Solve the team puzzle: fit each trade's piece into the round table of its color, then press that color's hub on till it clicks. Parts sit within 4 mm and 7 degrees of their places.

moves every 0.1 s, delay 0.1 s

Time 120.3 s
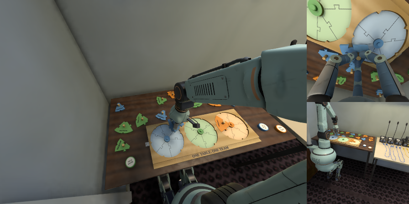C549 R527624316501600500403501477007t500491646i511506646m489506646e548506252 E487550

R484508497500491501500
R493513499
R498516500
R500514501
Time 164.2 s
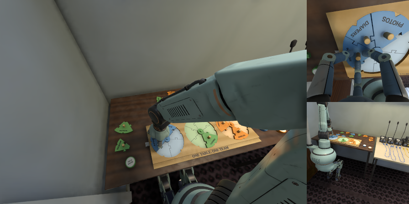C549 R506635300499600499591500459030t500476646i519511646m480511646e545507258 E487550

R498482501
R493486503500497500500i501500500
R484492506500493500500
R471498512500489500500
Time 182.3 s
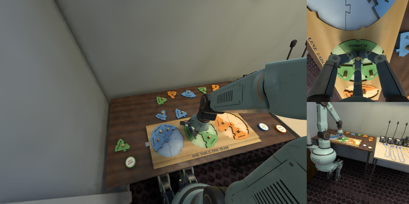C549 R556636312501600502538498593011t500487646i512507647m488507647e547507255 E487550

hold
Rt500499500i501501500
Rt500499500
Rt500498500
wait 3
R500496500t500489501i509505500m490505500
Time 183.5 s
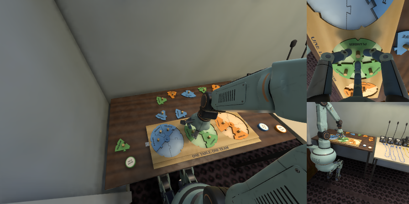C549 R556632312501600502538498593035t500474647i522512647m478513646e547506252 E487550

R489491508499496500500
R480496517499492500500
R471501524500488500500
R466503528500486501500
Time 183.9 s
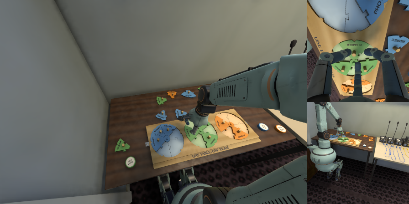C549 R551627316501600501532499595038t500473646i523513647m477513647e547506252 E487550

R464503529500485501500
R462503530500485501500
R461503531500484501500
R463503530500485501500
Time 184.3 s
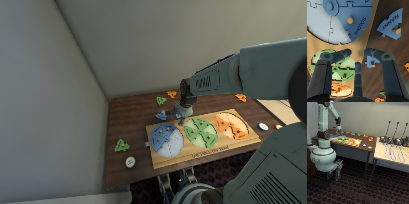C549 R533629330501600501508499600038t500473646i523513647m477513647e545510267 E487550

R464503529500485500500
R468503526500487500500
R473502522500489501500
R481501516500492501500
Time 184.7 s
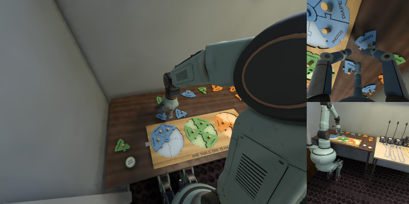C549 R519630342501600500487500599038t500473646i523513647m477513647e540515278 E487550

R489501508500495501500
R496501504
R499500501
hold
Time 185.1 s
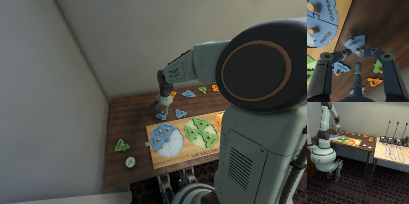C549 R514630345500600500480500598038t500473646i523513647m477513647e538516280 E487550

hold
R500502500t500504500i495497500m504498500
R500505501
R500509501t500504500i495497500m504498500
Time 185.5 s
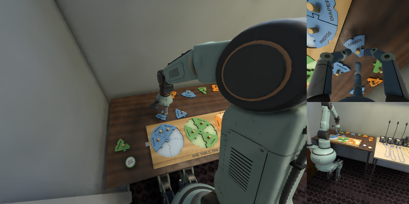C549 R514631345500600500480500598036t500474646i523513647m477513647e538516280 E487550

R501512500t500504500i495497500m504497500
R501512500t500504500i495497500m504497500
R500511500t500504500i495497500m504497500
R500508500t500504500i495497500m505498500
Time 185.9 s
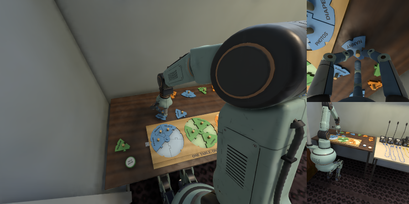C549 R514635346500600500480500598024t500480646i516509647m482510647e537518282 E487550

R500505500t500504500i495497499m505498500
Rt500504500i495497499m505498500
Rt500504500i495497500m505497500
Rt500504500i496498500m505497500
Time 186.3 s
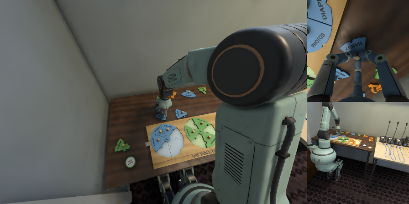C549 R514638346500600500480500598012t500485646i511506647m488508647e537519284 E487550

Rt500502499i497498498m504497498
Rt500508495i489494492m511493492
R500501500t500514492i482490487m518489487
Rt500516491i481489486m519489486
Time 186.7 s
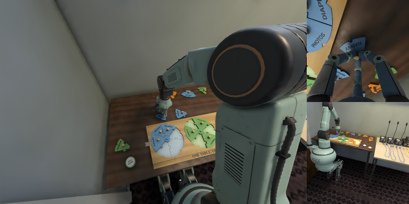C549 R514637346500600500480500598008t500486646i509505646m489506647e537519283 E487550

Rt500515492i482490488m519489487
R500497500
R500491500
R500482500
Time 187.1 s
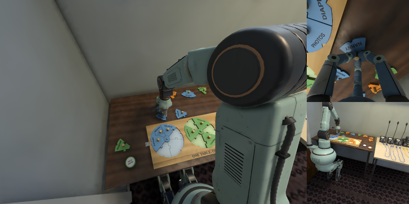C549 R514637345500600500480500598007t500487646i508504645m490506646e537519283 E487550

R500474500
R500473498500498500500
R501480497500494500500
R503487493500487500500
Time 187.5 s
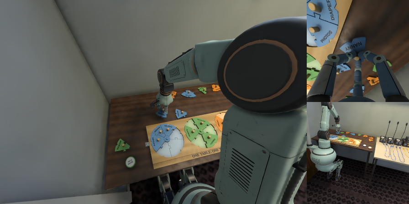C549 R514628345500600500479500598007t500487646i508504645m490506646e539515278 E487550

R505495489500479500500
R506499485500473500500
R507501483500470499500
R507500483500469499500
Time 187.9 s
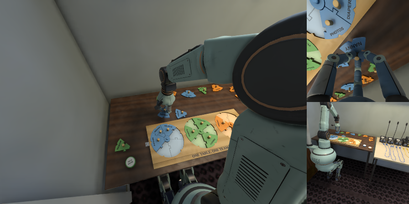C549 R516624341499600500452500588007t500487646i508504645m490506646e541513273 E487550

R507500482499468500500
R507499482499468500500
R507500482500468500500
R507500483500468500500
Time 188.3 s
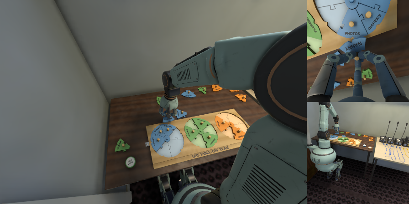C549 R519624333500600500417500556007t500487646i508504645m490506646e543510267 E487550

R507500483500468499500
R507500482500468499500
R507500482500468500500
R507500482500468500500
